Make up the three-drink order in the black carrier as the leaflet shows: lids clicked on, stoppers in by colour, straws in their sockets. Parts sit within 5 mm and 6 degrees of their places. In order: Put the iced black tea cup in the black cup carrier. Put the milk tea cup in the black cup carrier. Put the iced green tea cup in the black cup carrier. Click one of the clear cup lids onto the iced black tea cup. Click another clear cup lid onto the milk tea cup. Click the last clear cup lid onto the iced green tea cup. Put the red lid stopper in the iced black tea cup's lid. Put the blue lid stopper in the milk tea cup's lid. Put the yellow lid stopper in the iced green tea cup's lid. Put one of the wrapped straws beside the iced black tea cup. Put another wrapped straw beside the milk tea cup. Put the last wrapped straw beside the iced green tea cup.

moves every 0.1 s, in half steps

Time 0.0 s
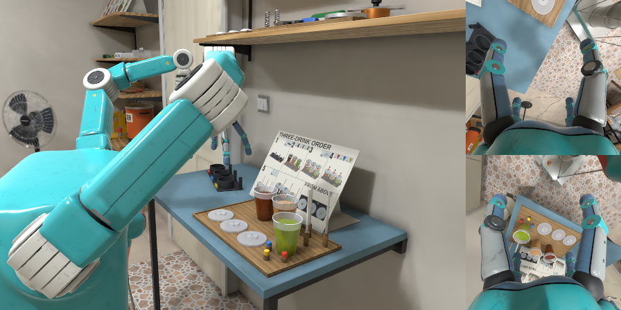C515 R493556459500600500474500597126t500427623i572500623m500572623r428500623e492516388 L458555565500600500525500403126t500573623i573500623m500427623r427500623e390523553

R498498500 L498498500
R498494500 L498494500
R498486500e517508504 L498484498e500492502
R498472498e525508507 L498474498e498480504
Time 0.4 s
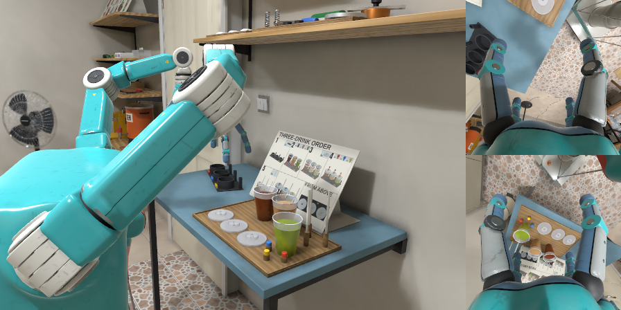C515 R493554459500600499474500597126t500427623i572500623m500572623r428500623e493517389 L458553565500600500525500403126t500573623i573500623m500427623r427500623e390522553

R500464498e523498508 L500464500e498466502
R498454498e515488509 L498454500e500458500
R496446500e511482511 L498444498e502452496
R498444500e507478511 L498444498e501450494
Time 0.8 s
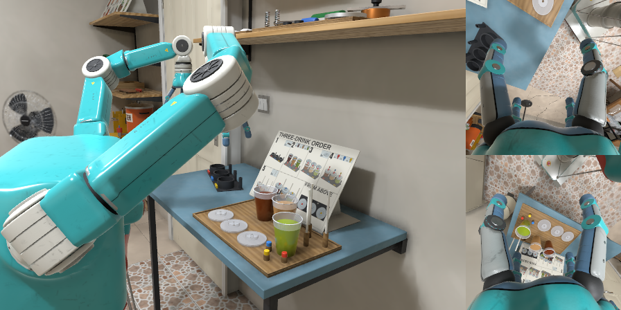C515 R493543459500600500474500597126t500427623i572500623m500572623r428500623e497514391 L458542565500600500525500403126t500573623i573500623m500427623r427500623e390513553

R500452500e505474508 L500452500e500454496
R498456500e505474506 L500458500e500458498
R498460500e506474503 L500460500e498460500
R498454498e504470504 L498454498e500456500
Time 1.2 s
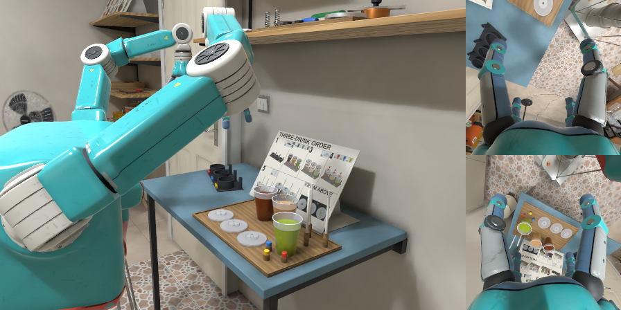C515 R493534459500600500474500597126t500427623i572500623m500572623r428500623e498508392 L458533565500600500525500403126t500573623i573500623m500427623r427500623e390503552

R500454498e504470504 L498452498e500456498
R498458500e504470504 L500456500e500458500
R498456500e503470506 L500456500e500458500
R500458500e504472504 L498458500e498458500
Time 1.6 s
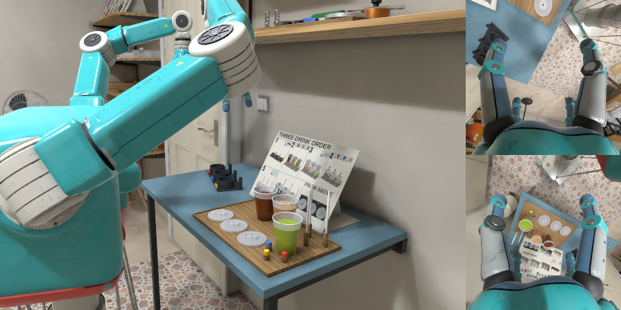C515 R493525459500600499474500597126t500427623i572500623m500572623r428500623e498502393 L458524565500600500525500403126t500573623i573500623m500427623r427500623e390494552

R500456500e505470506 L498458498e498458500
R498454498e503468506 L498456498e500456500
R498456500e503470506 L498456500e500458500
R498458500e505472506 L500456500e500458500
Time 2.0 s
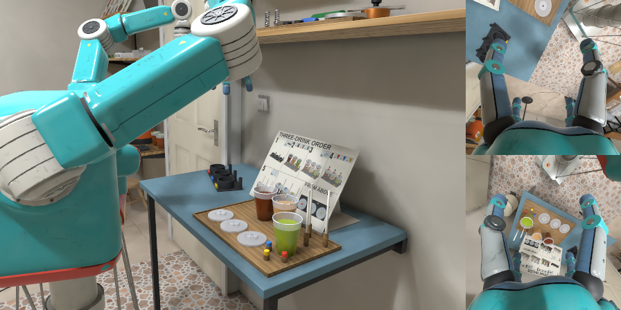C515 R493516459500600499474500597126t500427623i572500623m500572623r428500623e499495394 L458515565500600500525500403126t500573623i573500623m500427623r427500623e390484552

R498456500e504470504 L500456500e500458500
R500460498e504466502 L498460498e498460502
R498470498e506470497 L498470498e497466506
R498480500e504480498 L498480500e498480504
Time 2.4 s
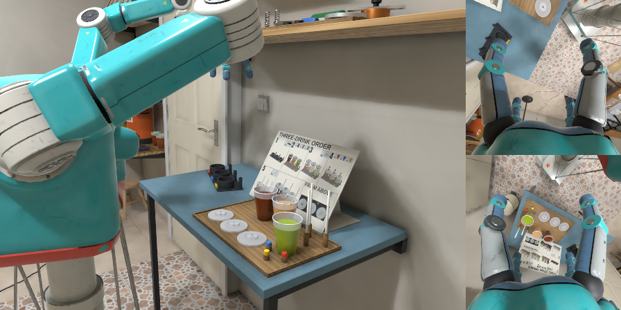C515 R493509459500600499474500597126t500427623i572500623m500572623r428500623e500488395 L458508565500600500525500403126t500573623i573500623m500427623r427500623e390476552

hold
hold
hold
hold
hold
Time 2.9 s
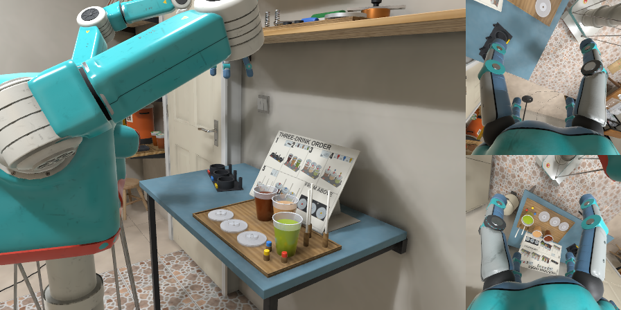C515 R494508459500600499474500597126t500427623i572500623m500572623r428500623e500487395 L458507565500600500525500403126t500573623i573500623m500427623r427500623e390475552

L498498500500498500500
L496502502500494500500
L495506507500488498500
L493508511498482498500
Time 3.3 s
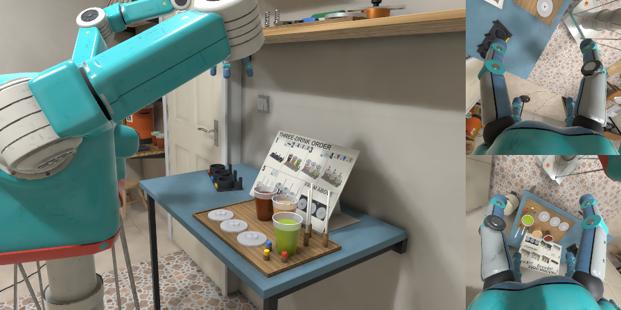C515 R494508459500600499474501597126t500427623i572500623m500572623r428500623e500487395 L458508566501600500530500404126t500573623i573500623m500427623r427500623e389476553

L491512513498478498500
L491516513498472498500
L491522515498466498500
L492526517496462500500
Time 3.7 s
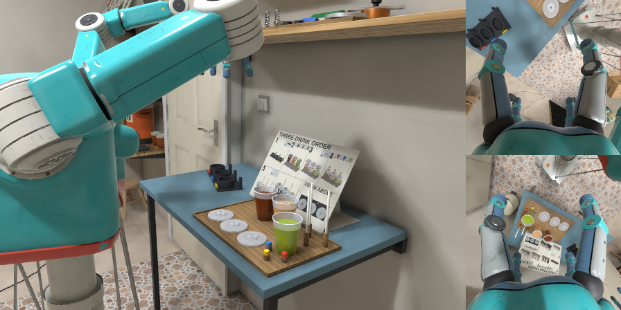C515 R494508459500600499474500597126t500427623i572500623m500572623r428500623e500487395 L456513569502600498552497414126t500573623i573500623m500427623r427500623e387479556

L492530517496458500500
L492536517496454500500
L493542515494452501500e491536525
L497546512494450501500e493540527
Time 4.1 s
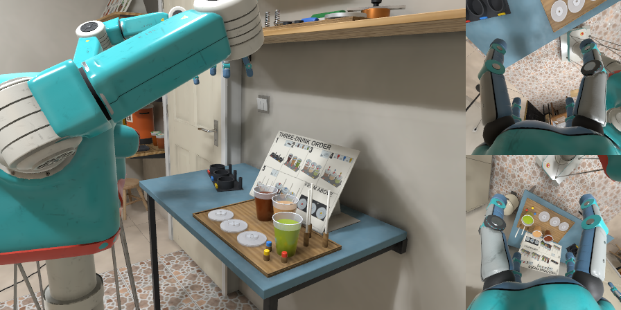C515 R493508459500600499474500597126t500427623i572500623m500572623r428500623e500487395 L455522572503600494578494437126t500573623i573500623m500427623r427500623e385484559

L501550510494446501500e495540525
L507552505492444503500e498542524
L510554499492444505500e504542524
L514560495492444505500e508542523
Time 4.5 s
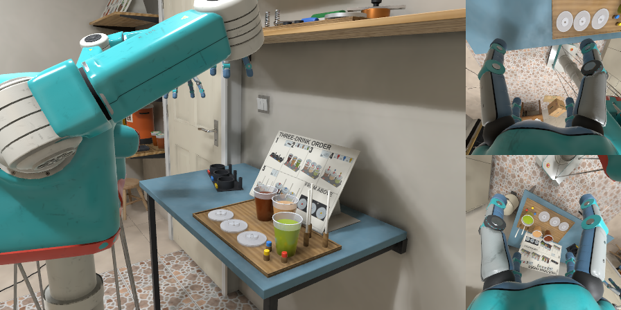C515 R494508459500600499474500597126t500427623i572500623m500572623r428500623e500487395 L457535573503599490597494475126t500573623i573500623m500427623r427500623e385493565

L519562488492444505500
L522560482493444507500
R498498498 L526562477493444509500e524546522
L529564471495446511500e530542519
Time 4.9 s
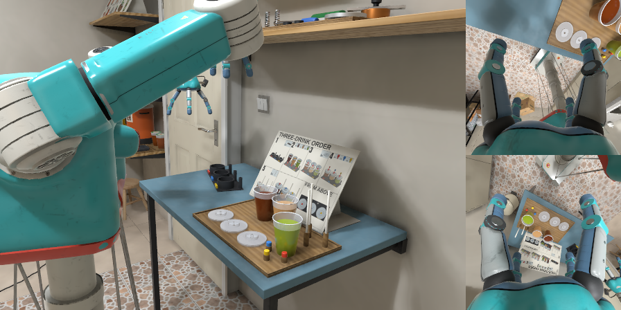C515 R493508459500600499474501597126t500427623i572500623m500572623r428500623e500487395 L462547569503599487599499511126t500573623i573500623m500427623r427500623e388503570

L533562464497448510500e534538517
L534560458499448510500e538536514
L535554452499450510500e541534512
L535550446501454508500e543532510
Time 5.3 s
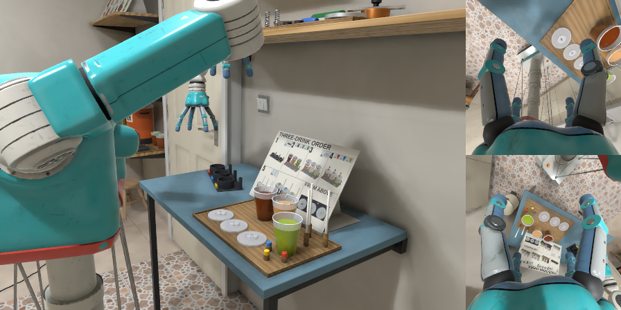C515 R493508459500600499474501597126t500427623i572500623m500572623r428500623e500487395 L470560560500599486588507547126t500573623i573500623m500427623r427500623e397511573

L534548444503456508500e547522505
L532544442503458508500e549520503
L530538439505460506500e548518501
L526532439505462506500e546514499
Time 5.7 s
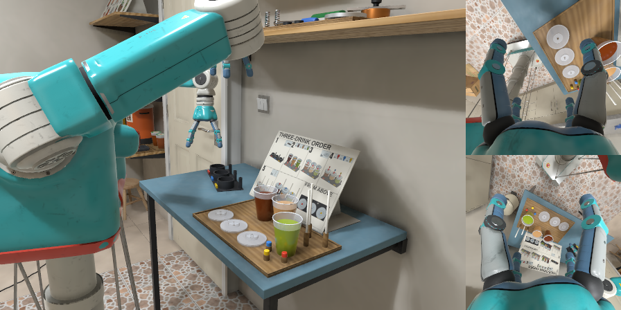C515 R494508459500600499474501597126t500427623i572500623m500572623r428500623e500487395 L478571545499599489566509574126t500573623i573500623m500427623r427500623e407516574

L522528441505466506500e546512497
L520526444506468503500e546508495
L517522446506470503500e544500493
L513518448506472501500e541498492
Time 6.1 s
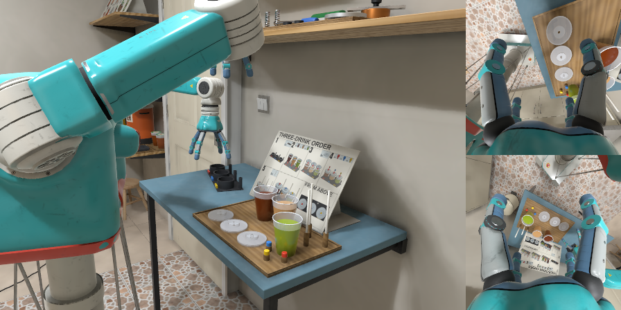C515 R494508459500600499474501597126t500427623i572500623m500572623r428500623e500487395 L482577533498600493547507588126t500573623i573500623m500427623r427500623e418518572

L509516453506474501500e537502492
L508514457506478499500e537502490
L506512463506480499500e531494491
L503508470506482499500e527494491
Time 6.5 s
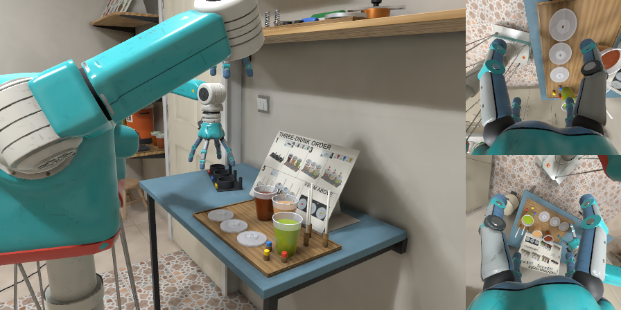C515 R494508459500600499474501597126t500427623i572500623m500572623r428500623e500487395 L484580525499600497534503594126t500573623i573500623m500427623r427500623e426517570

L501506474504486500500e523496492
L500504478504488500500e521496492
L500504482502492500500e516498494
L499502488502494500500e510498497
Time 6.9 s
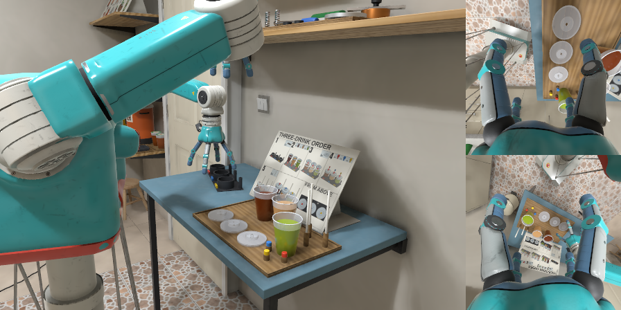C515 R494508459500600499474501597126t500427623i572500623m500572623r428500623e500487395 L485582520500600500524501597126t500573623i573500623m500427623r427500623e430516569

L499500494
hold
L498498498
hold
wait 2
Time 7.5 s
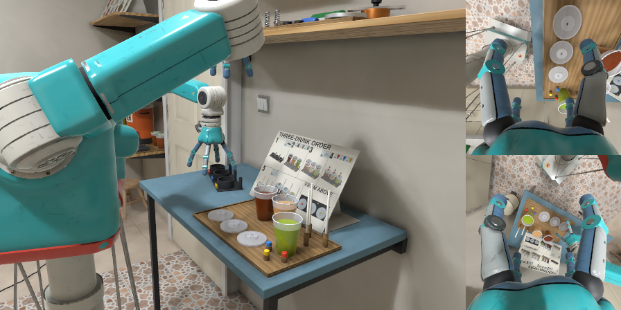C515 R494508459500600499474501597126t500427623i572500623m500572623r428500623e500487395 L485582519500600500524500597126t500573623i573500623m500427623r427500623e431516568

hold
L498496500
L498494500
hold
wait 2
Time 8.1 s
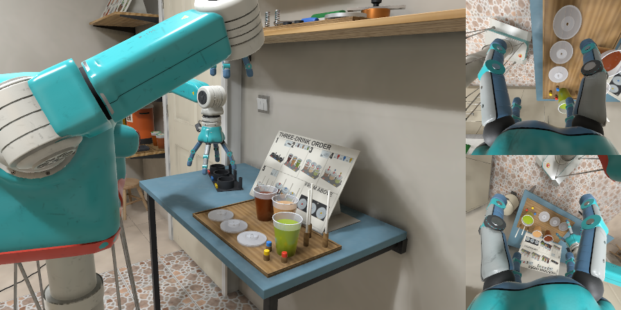C515 R494508459500600499474501597126t500427623i572500623m500572623r428500623e500487395 L485582519500600500524500597126t500573623i573500623m500427623r427500623e431516568

B500500501
B500500506
B500500515
B500500526
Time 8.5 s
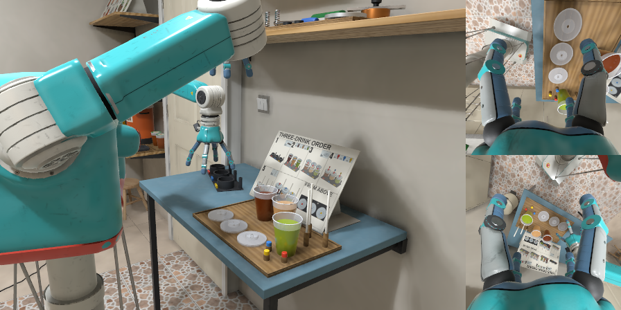C515 R493508460500600499473500596126t500427623i572500623m500572623r428500623e501487396 L483582520499600500522500598126t500573623i573500623m500427623r427500623e429516568

L494496501500498498500 B500501535
L494498501 B500502543
R498498502 B500504550
B500505556
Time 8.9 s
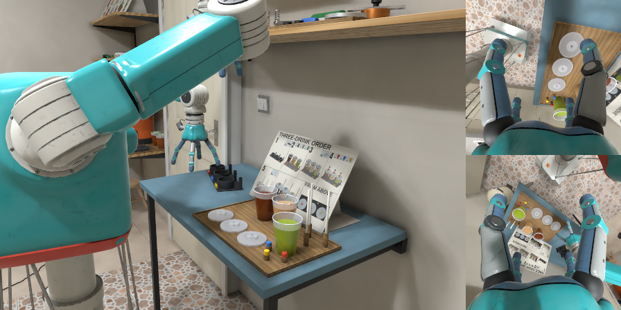C515 R488508470500600499459501591126t500427623i572500623m500572623r428500623e504487406 L469582528500600500507500600126t500573623i573500623m500427623r427500623e412516569

B500506562
L496496500 B500508566
B500511570
B500513574
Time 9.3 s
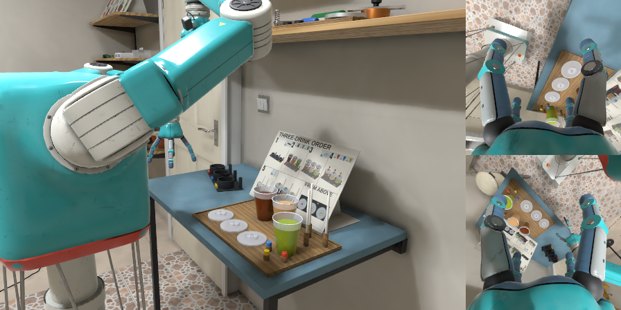C515 R478508483500600499441501581126t500427623i572500623m500572623r428500623e507487423 L448582536500600500486500599126t500573623i573500623m500427623r427500623e384516564

B500515576
R498498500 B500518575
B500521575
B501524577
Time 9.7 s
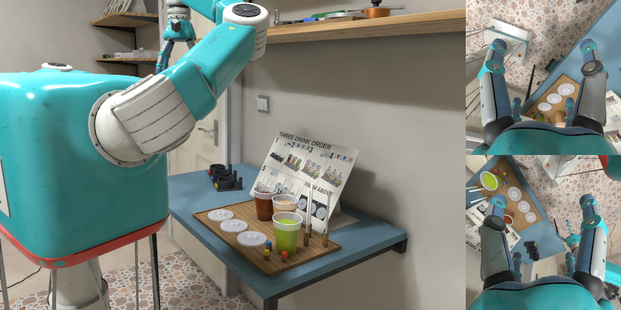C515 R465508495500600499424501565126t500427623i572500623m500572623r428500623e507487444 L422582540500600500463500593126t500573623i573500623m500427623r427500623e354516552

B501526577
L498498500 B502529572
B503531574
B506533572
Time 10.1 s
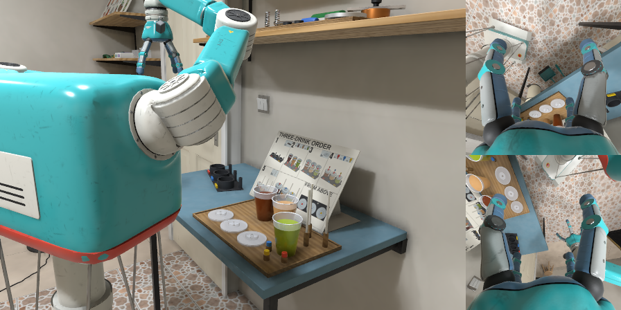C515 R447508504500600500410500544126t500427623i572500623m500572623r428500623e501487465 L395582537500600500441500581126t500573623i573500623m500427623r427500623e326516531

R496498502 B506536551
B506538538
B505540536
B504541527
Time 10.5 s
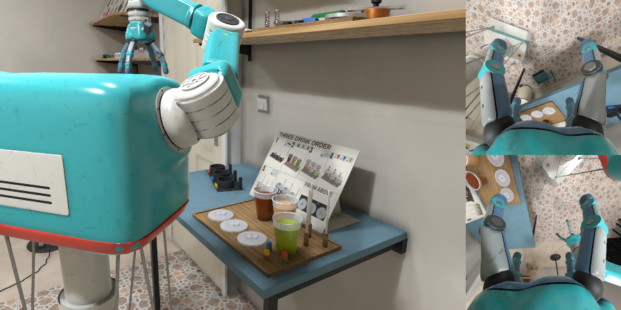C515 R436508509500600499404501529126t500427623i572500623m500572623r428500623e494487481 L379582533500600500429500570126t500573623i573500623m500427623r427500623e310516514

B503543516
L504498502 B502544518
B502545513
B502546504
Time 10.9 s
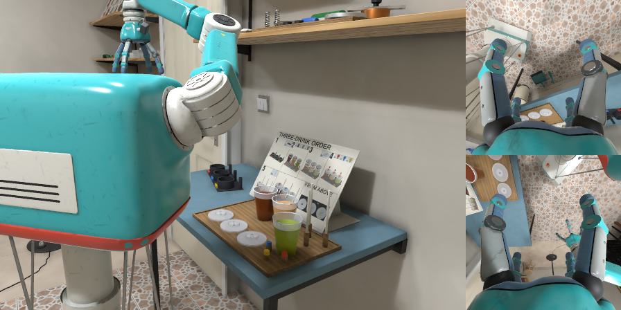C515 R433508511500600499403501524126t500427623i572500623m500572623r428500623e492487486 L375582533500600500426500567126t500573623i573500623m500427623r427500623e307516509

B507546498
B518546492
R500498504 B533546474
R507502513 B544544464
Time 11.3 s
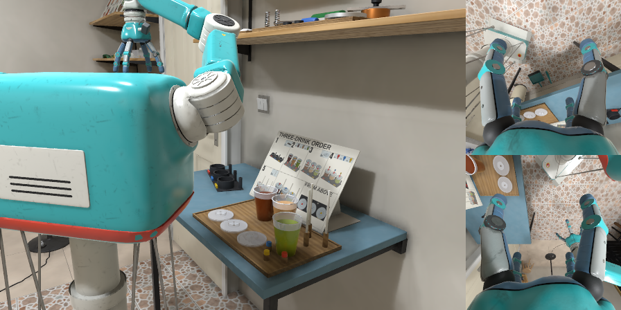C515 R433508520501600500402501522126t500427623i572500623m500572623r428500623e492487496 L375581541500600501424500565126t500573623i573500623m500427623r427500623e306516514

B553543456
L504500504 B556541452
L500496496500502500500 B555539452
B549537454
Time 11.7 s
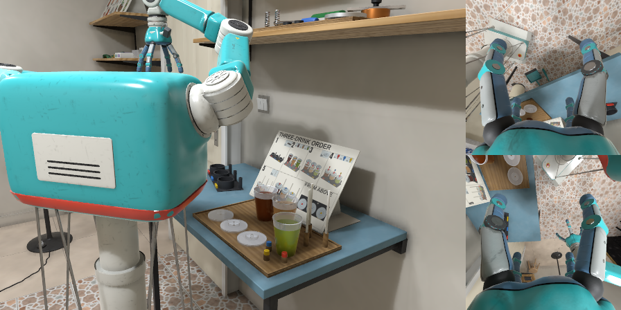C515 R444508544500600499404501527126t500427623i572500623m500572623r428500623e501487514 L387582567500600500429500570126t500573623i573500623m500427623r427500623e316516542

B540536458
B527535463
B513535468
hold
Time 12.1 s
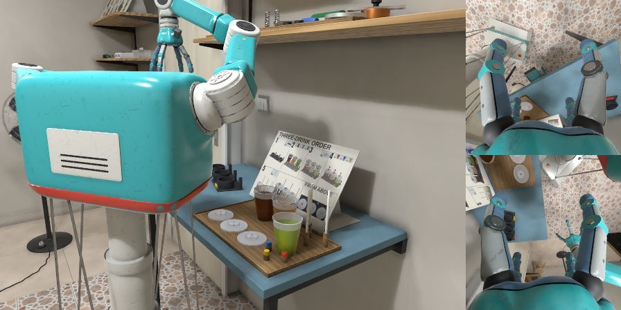C515 R451508551500600499406501534126t500427623i572500623m500572623r428500623e507487520 L396582578500600500434500575126t500573623i573500623m500427623r427500623e324516560

hold
hold
L496500502500498500500
hold
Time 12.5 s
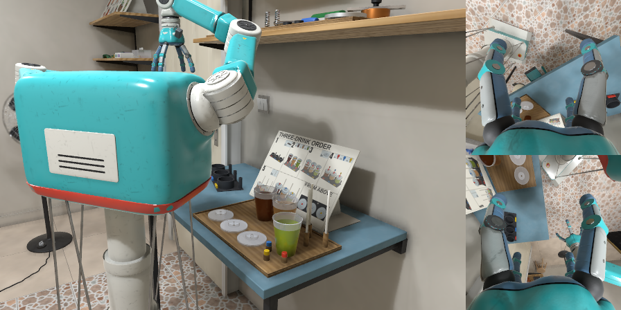C515 R451508550500600499406501535126t500427623i572500623m500572623r428500623e508487518 L396582578500600500434500575126t500573623i573500623m500427623r427500623e326516562

hold
hold
hold
hold
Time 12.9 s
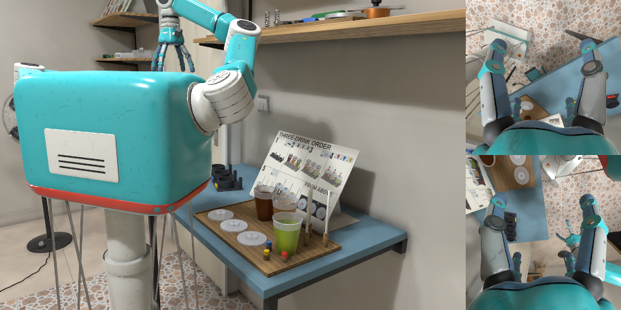C515 R451508550500600499406501534126t500427623i572500623m500572623r428500623e507487519 L396582577500600500433500575126t500573623i573500623m500427623r427500623e325516562

B500500499
B500500495
B501500488
B501500477
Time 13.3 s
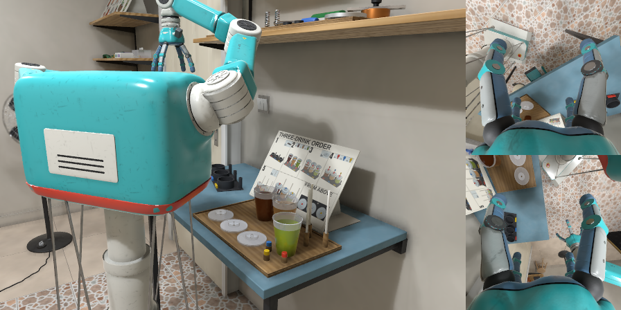C515 R452508549500600499407501536126t500427623i572500623m500572623r428500623e508487518 L397582578500600500434500576126t500573623i573500623m500427623r427500623e326516562

B500500469
B500499463
B500498458
R500498498 L502498500 B500496452
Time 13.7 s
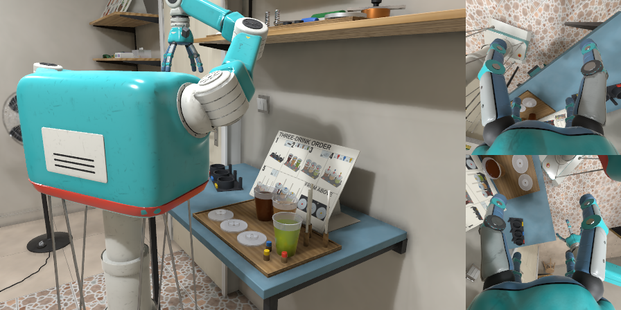C515 R461508547500600499411501546126t500427623i572500623m500572623r428500623e512487510 L410582581500600500444500583126t500573623i573500623m500427623r427500623e336516573

B500495447
B500493440
B500492434
B500490431
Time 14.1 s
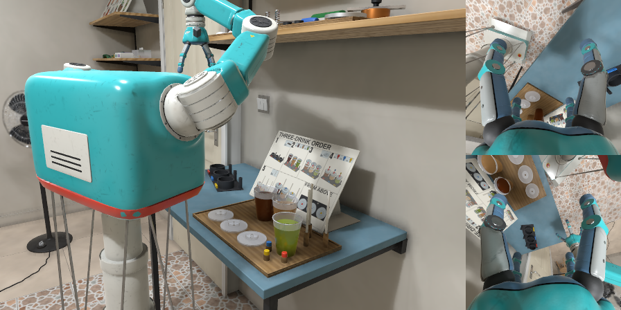C515 R472508542500600499420501560126t500427623i572500623m500572623r428500623e517487496 L427582584500600500457500590126t500573623i573500623m500427623r427500623e355516589

B500488427
R502498500 B500485425
R504498500 B498483425
B497481426
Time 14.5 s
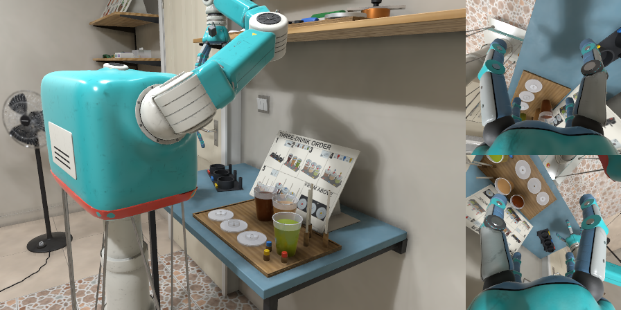C515 R489508532500600499436500577126t500427623i572500623m500572623r428500623e521487477 L454582583500600500479500598126t500573623i573500623m500427623r427500623e385516605

L498498498 B496478423
B496474423
B496472420
R500498498 B496469418
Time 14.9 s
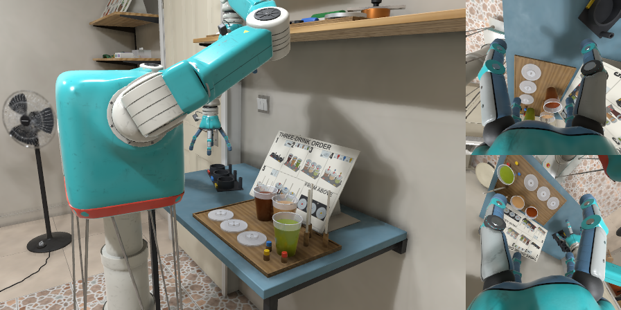C515 R502508517500600499458500591126t500427623i572500623m500572623r428500623e520487457 L483582575500600500506500600126t500573623i573500623m500427623r427500623e418516614

B497466421
L498496498 B498463421
B500461423
B502458426
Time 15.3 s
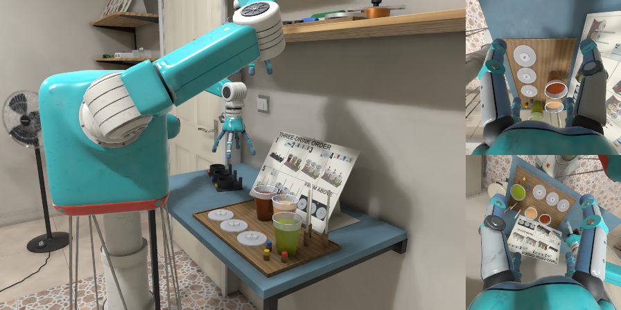C515 R510508500500600499481501598126t500427623i572500623m500572623r428500623e514487439 L505582561500600500529500596126t500573623i573500623m500427623r427500623e450516615

B504456432
B505454450
L498498502 B505452462
B505450468
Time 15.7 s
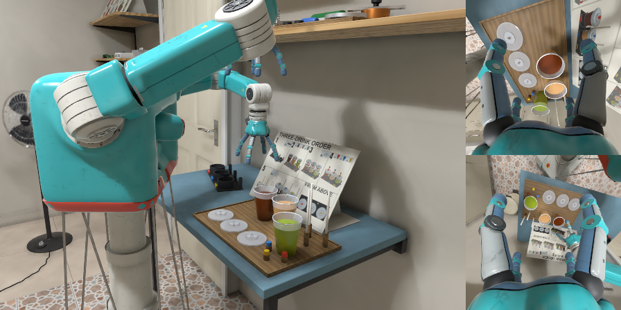C515 R516508485500600499501501600126t500427623i572500623m500572623r428500623e507487423 L523582546500600500548500588126t500573623i573500623m500427623r427500623e482516608

R496496500 B505448475
B504446481
R500498500 L500498500 B503445487
B502445489
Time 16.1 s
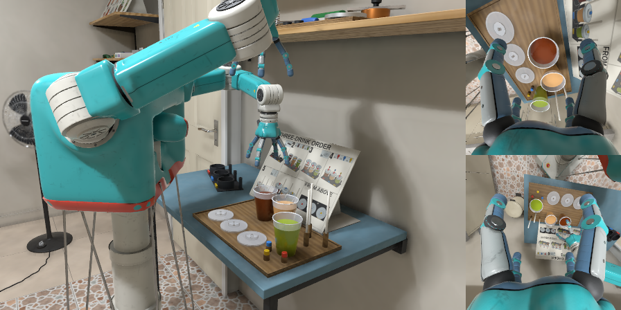C515 R519508479499600500508500600126t500427623i572500623m500572623r428500623e504487417 L530582540500600500553500585126t500573623i573500623m500427623r427500623e495516604

L492496503 B502444489
hold
hold
hold
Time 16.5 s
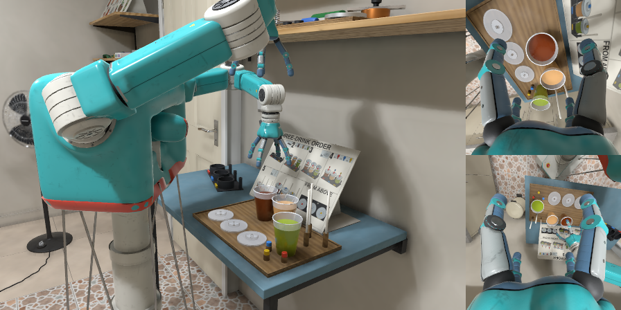C515 R519508478499600500510500600126t500427623i572500623m500572623r428500623e503487416 L532582538500600500555500583126t500573623i573500623m500427623r427500623e499516603

hold
hold
hold
hold
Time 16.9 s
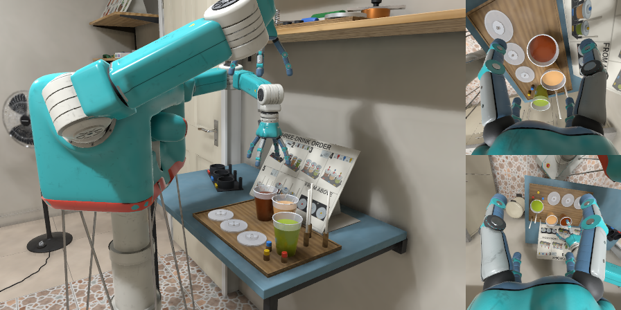C515 R518508478500600500509500600126t500427623i572500623m500572623r428500623e503487416 L531582539500600500555500584126t500573623i573500623m500427623r427500623e498516603

hold
R494498484500502500500e498492480 Lt500493500i493500500m500507500r507500500 B500500500
R488496465500506500500e495484456 Lt500490501i492500502m500508502r508500502
R485494437500512500500e488472425 Lt500483504i475500505m500525505r525500505
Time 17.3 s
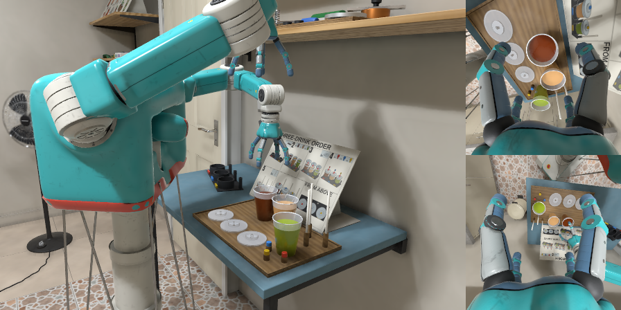C515 R517508473499600500513500599126t500427623i572500623m500572623r428500623e502485411 L531582538500600500555500583117t500565624i566500624m500434624r434500624e498516603

R476496422500512500500e474460406 Lt500498499i497500499m500503499r503500499
R476498408500514500500e461454393 L498498502
R477498398500518500500e450458391 L498500502500498500500t500504498i506500497m500494497r494500497
R475496394500518500500e453478394 L496510504500490500500t500497500i495500500m500505500r505500500
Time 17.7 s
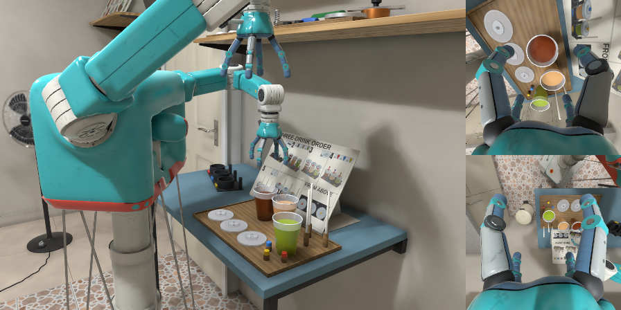C515 R513508452500600500524500597126t500427623i572500623m500572623r428500623e494476389 L531582539500600500554500584112t500563623i562500624m500438624r438500624e498516603

R473496394500518500500e457498400 L493522509500480500500t500478501i468500499m500532499r532500499
R473498396500518502500e456508406 L495532513500472500500t500500499i501500499m500499499r499500499
R475498396500518502500 L495538515500470500500t500506499
R475498394498518500500 L495548513500472500500
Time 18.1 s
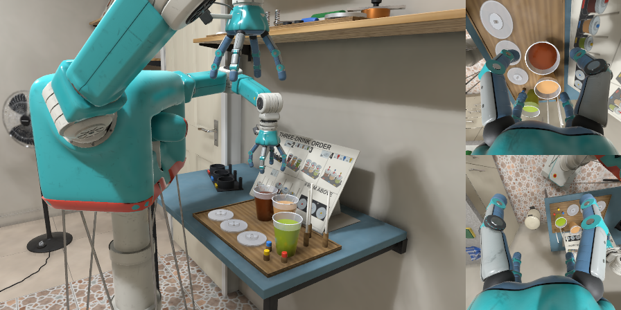C515 R508508433499600500536500593126t500427623i572500623m500572623r428500623e485477368 L530589541500600500538500592099t500558624i554500624m500446624r446500624e497519605

R475496394498518500500 L495554511502478500500
R473496394498518500500 L497548506502488500500
R475496394500518500500 L498534502
R475498394500518500500e425522435 L500516500i501500500m500499500r499500500
